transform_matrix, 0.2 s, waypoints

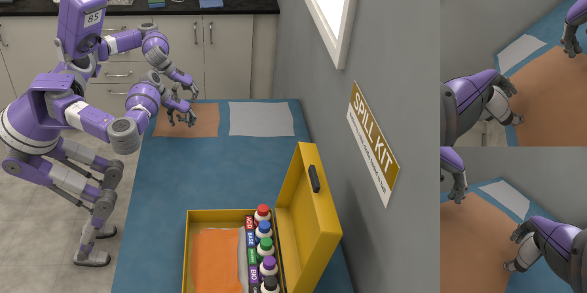R 503 -85 846, 1 0 -100, 100 -1 1, 49, tips 15 15 124, 24 79 125, 6 79 125, -10 40 66. L 509 98 845, 1 0 -100, -100 1 -1, 50, tips 15 -15 124, 24 -79 126, 6 -79 125, -10 -40 66. Base. Camera 637 -1493 1838, 1 78 -62, 100 -2 0
right matrix: 0.010 1.000 0.007 0.503 1.000 -0.010 0.003 -0.085 0.004 0.007 -1.000 0.846; gripper: 0.049; thumb: 0.015 0.015 0.124; index: 0.024 0.079 0.125; middle: 0.006 0.079 0.125; ring: -0.010 0.040 0.066
left matrix: -0.008 -1.000 0.012 0.509 -1.000 0.008 -0.003 0.098 0.003 -0.012 -1.000 0.845; gripper: 0.050; thumb: 0.015 -0.015 0.124; index: 0.024 -0.079 0.126; middle: 0.006 -0.079 0.125; ring: -0.010 -0.040 0.066
base: 0.000 0.000 0.000

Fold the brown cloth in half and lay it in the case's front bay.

right matrix: 0.010 1.000 0.005 0.502 1.000 -0.010 0.003 -0.085 0.003 0.005 -1.000 0.826; gripper: 0.050; thumb: 0.015 0.014 0.124; middle: 0.006 0.080 0.125; ring: -0.010 0.040 0.067
left matrix: -0.008 -1.000 0.010 0.508 -1.000 0.008 -0.002 0.098 0.002 -0.010 -1.000 0.825; thumb: 0.015 -0.014 0.124; index: 0.023 -0.079 0.126; middle: 0.006 -0.080 0.125; ring: -0.010 -0.040 0.065
